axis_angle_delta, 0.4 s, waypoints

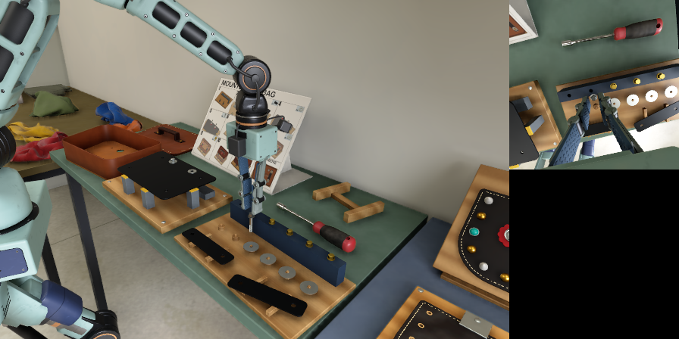R 535 -114 93, 2 0 -100, 37 -93 1, 20. Base. Camera 276 -727 477, 36 84 -41, 92 -39 2

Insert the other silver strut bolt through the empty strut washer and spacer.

position: 0.0 0.1 -1.6; rotation: 0.19 -0.11 -0.98 2.8
base: 0.0 0.0 0.0
